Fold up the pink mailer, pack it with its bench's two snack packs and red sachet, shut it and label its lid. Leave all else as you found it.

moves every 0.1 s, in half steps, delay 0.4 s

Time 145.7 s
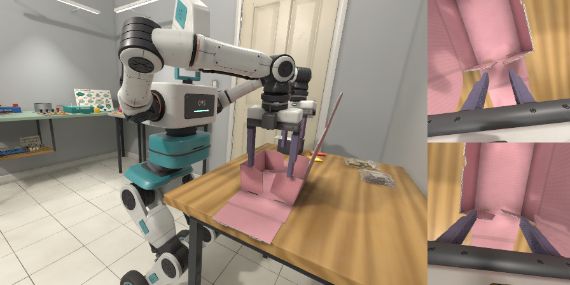C514 R540554379507599512584500445100e462482356 L576550433498599487430508571046e568479517

R497522499498500507494 L527516535501534485479
L529520534501534485500
R497522499499500504495 L528522532501534485500
R497522499500500506500 L528524530503534484500
R497522499498500507500 L525524529503534484500e497510533
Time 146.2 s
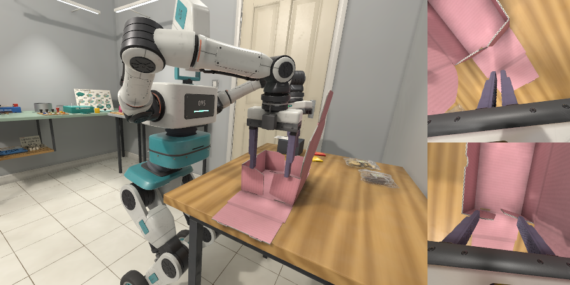C514 R540554379506599510584500445081e463481357 L583552444507598484459518590000e569481530

L526526531503532484500
L527524529504532482500
L527524529505534483500
L525524527505534483500
L525526527507532483500
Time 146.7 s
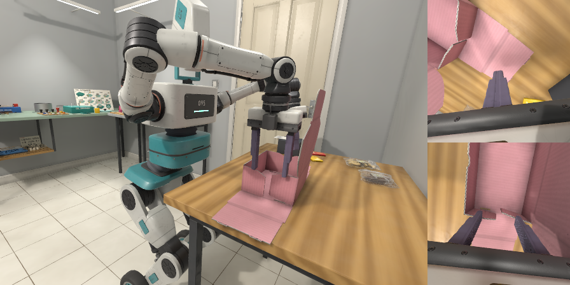C514 R540555379505600508584500445075e464481358 L589557452516597482490520598000e569485538

L523528524507532483500
L520530520507532483500
L516534515508532482500
L512536511508532482500
L508534506509528484500e503524509
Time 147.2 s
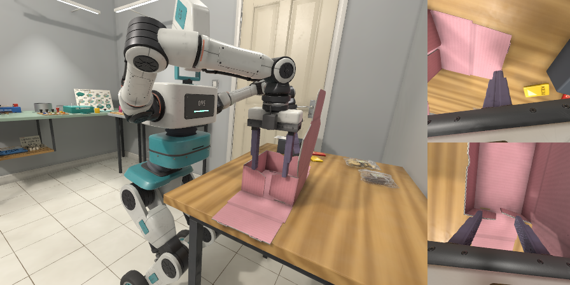C514 R540555379505600508584500445075e464481358 L596563460526594479524514596000e568490548

L505522502505516490500
L502510499501506497500
hold
hold
R496522499 L499508496
